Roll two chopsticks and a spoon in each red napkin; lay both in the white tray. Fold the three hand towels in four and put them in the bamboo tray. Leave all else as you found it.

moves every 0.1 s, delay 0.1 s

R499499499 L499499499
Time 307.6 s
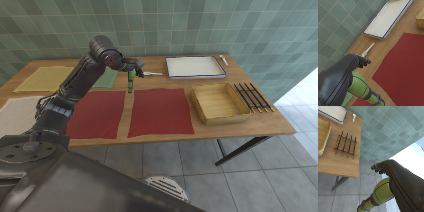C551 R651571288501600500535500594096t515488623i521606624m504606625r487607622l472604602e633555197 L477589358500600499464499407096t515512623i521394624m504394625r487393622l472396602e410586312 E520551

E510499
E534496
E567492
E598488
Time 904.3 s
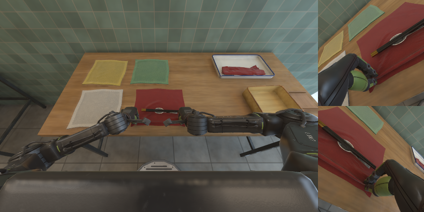C557 R534643316500600498501502600000t516538626i525548625m508549626r491541557l479540552e609586286 L472642319503600498499498400000t516462625i525451625m507450625r490460558l479460553e400606265 E500557

Lr499499499l500499499
R501501500r499501499l500501499 L499501501l500499499
R501499501r500501499 L499499501r500499499
R501496501 L499496501r500498499
R501494502 L499494502
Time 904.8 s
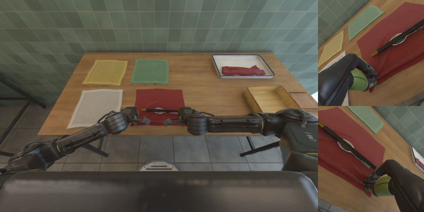C557 R534643316500600498501502600000t516538626i525548625m508550626r490542556l478542551e609585286 L472642319503600498499498400000t516462625i525450625m507450625r490458556l478458551e400606265 E500557

R500493502 L500492503
R500492503 L500492503
R500492503 L500493503
hold
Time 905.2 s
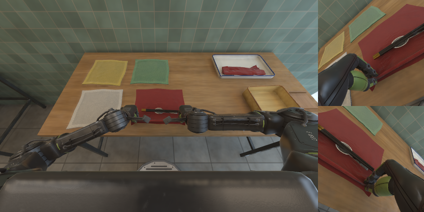C557 R534640317500600498501502600000t516538626i525548625m508550626r490543556l478542551e610584286 L472639320503600498499498400000t516461625i525450625m507450625r490457556l478458551e400605267 E500557

L499498500
hold
hold
R501497500498500500500 L500497501499500500500
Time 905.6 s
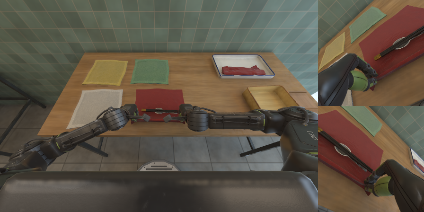C557 R534639318500600498501502600000t516538626i525548625m508550626r490543556l478542551e610584286 L472638320503600498499498400000t516461625i525450625m507450625r490457556l478458551e400605267 E500557

R500495502496500500500 L500495503497500500500
R500495504495500500500 L500494504495500500500
R500496504495500500500 L500495505495500500500
R500495504495500500500 L500495505495500500500
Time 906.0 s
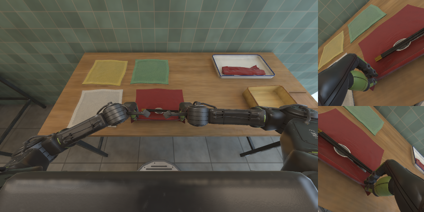C557 R534638319500600491501509600000t516538626i525548625m508550626r490543556l478542551e609582288 L472636322503600492499492400000t516461625i525450625m507450626r490457556l478458551e402604270 E500557

R500495504495500500500 L500495505495500500500
R501495505495500500500 L500495506495500500500
R500494506495500500500 L500495506495500500500
R500495506495500500500 L500495507495500500500
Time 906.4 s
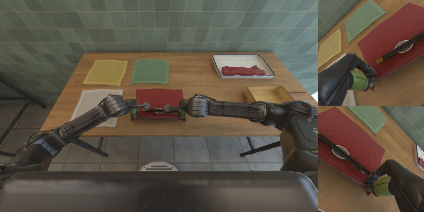C557 R534636321500599485501515599000t516538626i525548625m508550626r490543556l478542551e609580289 L473635324503599485499485401000t516461625i525450625m507450626r490457556l478458551e403603273 E500557

R500496507495500500500 L500496508495500500500
R500496508495500500500 L499497508495500500500
R500497507495500500500 L499498508495500500500
R501498507495500500500e497493506 L500498508496500500500
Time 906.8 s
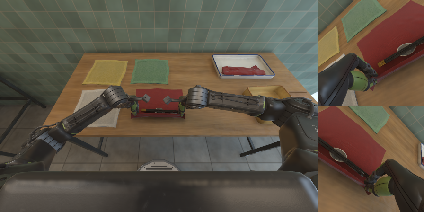C557 R534635324500597477501523597000t516538626i525548625m508550626r490543556l478542551e608578291 L473633327503597477499477403000t516461625i525450625m507450626r490457556l478458551e405602277 E500557

R501498508495500500500 L500498508496500500500
R500498508495500500500 L499499508495500500500
R500499507495500500500 L499499508495500500500
R500499507496500500500 L500499509496500500500
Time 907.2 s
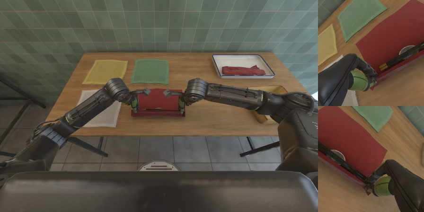C557 R534634328500595469501531595000t516538626i525548625m508550626r490543556l478542551e606576294 L473633331503595470499470405000t516461625i525450625m507450626r490457556l478458551e408601281 E500557

R500499507496500500500 L500499509496500500500
R500499507496500500500 L500500507496500500500
R500499507496500500500 L499500507497500500500
R500500507496500500500 L499500507497500500500
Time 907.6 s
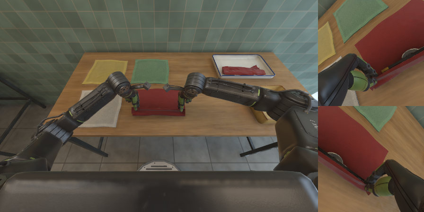C557 R534634331500593463501537593000t516538626i525549625m508550626r490543556l478542551e604576295 L473633335503593464499464407000t516461625i525450625m507450626r490457556l478458551e410600284 E500557

R500501507497500500500 L500501507497500500500
R500501506497500500500 L500501506497500500500
R501501505497500500500 L500502505497500500500
R501501505498500500500 L499502505497500500500
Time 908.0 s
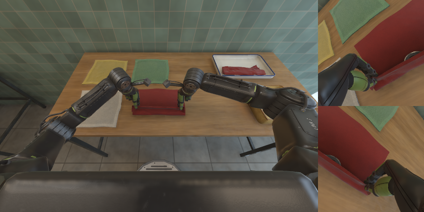C557 R534635334500591458501542591000t516538626i525549625m508550626r490543556l478542551e602575297 L473634338503591458499458409000t516461625i525450625m507450626r490457556l478458551e413599287 E500557

R500501505498500500500 L499501504
L499500502499500500500
hold
L500499499
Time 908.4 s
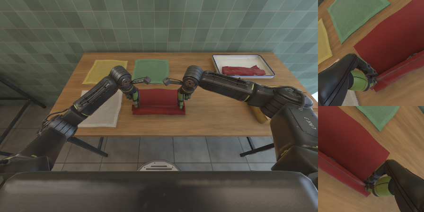C557 R534635336500590456501544590000t516538626i525549625m508550626r490543556l478542551e601576298 L473634339503590456499456410000t516461625i525450625m507450626r490457556l478458551e414599288 E500557

hold
R501500499
R500501501 L500500501
R500501502499500500500 L500501503499500500500
R500501503498500500500 L499501504498500501500
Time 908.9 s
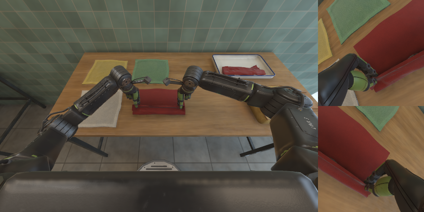C557 R534636337499589455501545589000t516538626i525549625m508550626r490543556l478542551e600576298 L473635340503590456499456410000t516461625i525450625m507450626r490457556l478458551e415599289 E500557

R500501504498500500500 L499501503498500501500
R500501504 L500502503
R500501504 L500502504499500500500
R500502503 L500501504
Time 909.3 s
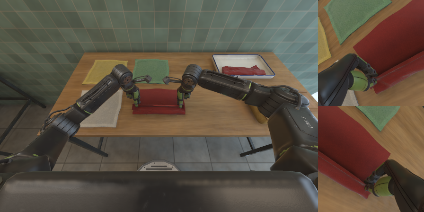C557 R534637338499589454501546589000t516538626i525549625m508550626r490543556l478542551e599576299 L473636342503589454499454411000t516461625i525450625m507450626r490457556l478458551e416599290 E500557

R500502503 L500501503
R501502503 L499502502
R500502503 L499503502
R500502502 L500503502
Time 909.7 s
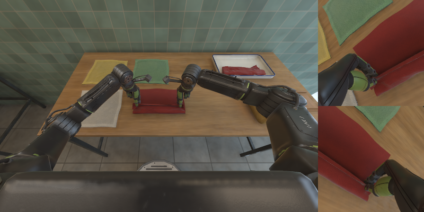C557 R534638340499589454501546589000t516538626i525549625m508550626r490543556l478542551e598577299 L473637344503588453499453412000t516461625i525450625m507450626r490457556l478458551e417599290 E500557

R501502502 L500502502
R501501501
hold
R500499499
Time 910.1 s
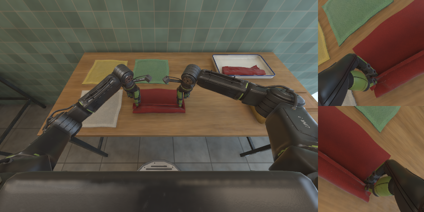C557 R534639341499589454501546589000t516538626i525549625m508550626r490543556l478542551e598577299 L473638344503588453499453412000t516461625i525450625m507450626r490457556l478458551e418599291 E500557

hold
Lt501480492i496509497
R500498501t501515495i498498499m498497497r500499502l500499501 L499499501501501500500t501488495i497502499m499502497r500501502l500501501
R500498503502499500500t500498498i500511501m498511499r500498506l501498506 L499498503503501499500t500504499i499490501m499489500r500501504l501502506
R501497503503499500500t500486498i500520501m500520499l501498505 L499498503504500499500t499516500i500481501m499480500r500503507l501502505
R501497503503500500500t499482499i500520500m499520500l500499503 L500498503504500500500t499519500i500480499m500480500r500502507l500501503
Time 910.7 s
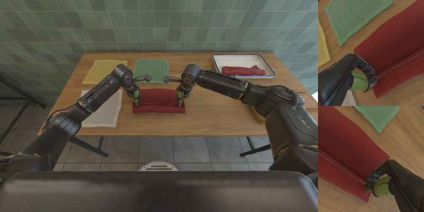C557 R535639342500589455501545589001t516539624i524554626m507556625r490541560l479540554e597577300 L473638345503590456498456410003t516462624i524445626m506444625r490458559l479460554e417599290 E500557

R500497503504500500500t499486500i499514499m499512500r500500502l500500502 L500497503503500500500t499513500i499487499m500489500l500500502
R500498503504500500500i499505499m499504500r500500502 L500497503503500500500t500505500i499495499
R501498503503500500500t500499500r500500502 L500498503504500500500r500500502l501500502
R500498503503500500500r500500502l500500502 L501498503504500500500
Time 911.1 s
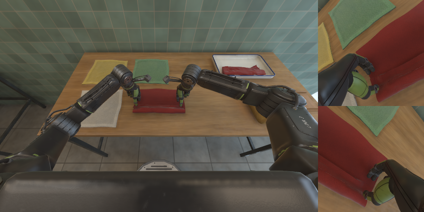C557 R535638344500592460501540592035t515522624i524571625m506572625r490541563l478539557e598576299 L473637347503592460499460408035t515478624i523428625m506428625r490460565l478461557e417599290 E500557

R500498503504500500500r500500502 L500498503503500500500l500500502
R501498503504500500500r500500502 L500498503503500500500
R501498503503500500500l501500501 L500498503504500500500l500500501
R500498503503500500500 L500498502504500500500
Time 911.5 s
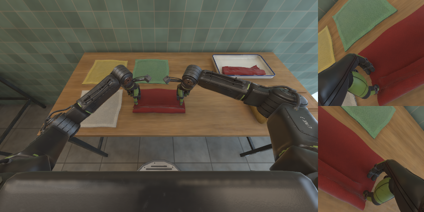C557 R535638346500594465501535594034t515522624i524571625m506572625r490541566l478539559e599576299 L473637349503594465499465406035t515478625i523428625m506428625r490460566l478461559e416599290 E500557

L500498501
hold
hold
hold
R500498503503500501500t500496500i500505500m500504500 L500499503503500500500t500504500i500495500m500495500
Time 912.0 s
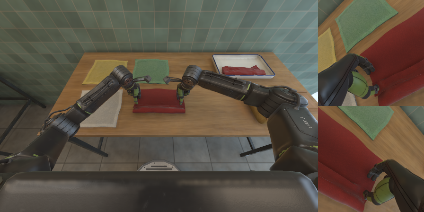C557 R535638347500594467501533594034t515522624i524571625m506572625r490541566l479539560e599576299 L473637350503595467499467405035t515478625i523428625m506428625r490460566l478461559e416599289 E500557

R500498508506500501500 L501498508505500500500
R500498511508500500500 L501498510507500500500t500504500
R500498512508500500500i500501500e500498501 L501498511508500500500
R500498512508500500500e500498501 L500498512508500500500e499498501
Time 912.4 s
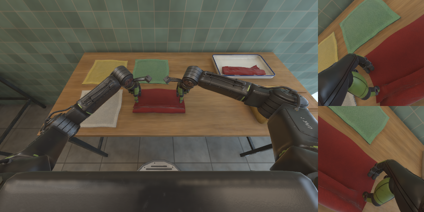C557 R535638351500597475500525597042t515519624i524576625m506576625r490541566l479539560e599577298 L473636354503597475499475403044t515482625i523424625m506424625r490460566l478461559e416599289 E500557

R501496513509501500500 L500498512508500500500e499497501
R501496512509500500500 L500496512508500500500
R500495512509500500500 L501495512508500500500
R500494512508500500500 L501494512508500500500
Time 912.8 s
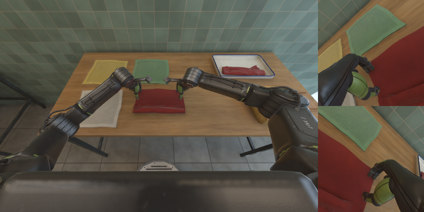C557 R536637358500599488501512599042t515518624i524576625m506576625r490541566l479539560e600576298 L473636361503599487499487401044t515483625i523423625m506423625r490460566l478461559e416599289 E500557

R500493511507500500500 L501493511508500500500
R501493510507500500500 L501492509507500500500
R500494508506500500500 L501493507506500500500
R500496504 L500495504504500500500
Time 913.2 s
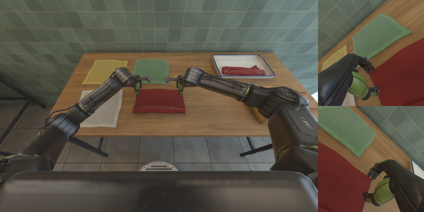C557 R536634364500600499501501600042t515518624i524576625m506576625r490541566l479539560e600577298 L474633366503600499499499400045t515483625i523423625m506423625r490460566l478461559e416599290 E500557

R500498501501500500500 L500498501
hold
hold
R500503499 L500502498
R500506498 L500506498
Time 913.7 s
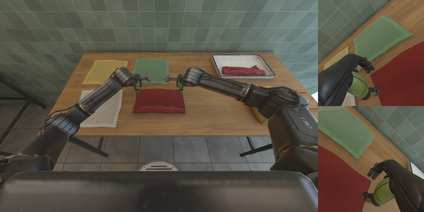C557 R536634364500600500501500600042t515518624i524576625m506576625r490541566l479539560e599577298 L474633367503600500499500400045t515483625i523423625m506423625r490460566l478461559e416599289 E500557

R499508498 L499509498
R499509498 L500509498500500499500
R499509499 L500509498
R499507499501501500500 L500507499
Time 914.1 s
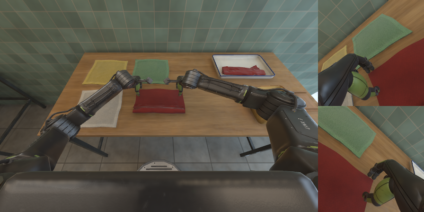C557 R536638364500600500501500600042t515518624i524576625m506576625r490541566l479539560e599579298 L474637367504600500499500400045t515483625i523423625m506423625r490460566l478461559e416600288 E500557

R499504499 L500503499
hold
hold
hold
